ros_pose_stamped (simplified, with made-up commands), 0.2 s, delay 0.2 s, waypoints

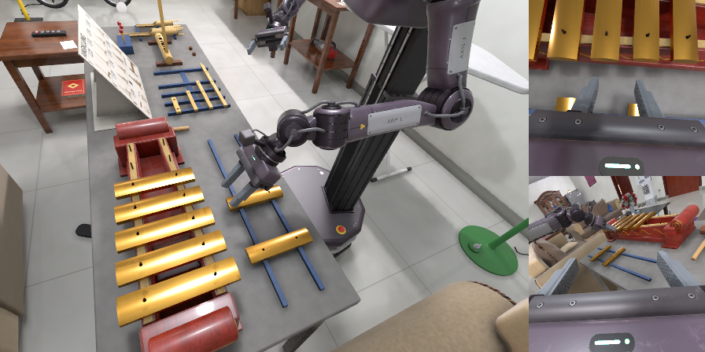R 334 -144 951, 34 94 -7, 88 -34 -33, 110. L 464 419 847, 60 20 -77, 31 -95 0, 50. Base. Camera 485 819 1345, -15 -66 -73, -99 10 11
right_pose: {position: {x: 0.3341, y: -0.1440, z: 0.9514}, orientation: {x: -0.662, y: -0.312, z: -0.484, w: 0.481}}
right_gripper: {position: 0.1100}
left_pose: {position: {x: 0.4644, y: 0.4185, z: 0.8468}, orientation: {x: -0.931, y: -0.146, z: -0.332, w: 0.053}}
left_gripper: {position: 0.0498}
base: {forward: 0.0000, left: 0.0000, turn_left: 0.000}

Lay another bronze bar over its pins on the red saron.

right_pose: {position: {x: 0.3343, y: -0.1437, z: 0.9513}, orientation: {x: -0.662, y: -0.312, z: -0.484, w: 0.480}}
left_pose: {position: {x: 0.3301, y: 0.4675, z: 0.8148}, orientation: {x: -0.930, y: -0.146, z: -0.334, w: 0.053}}
base: {forward: -0.0008, left: 0.0000, turn_left: 0.000}
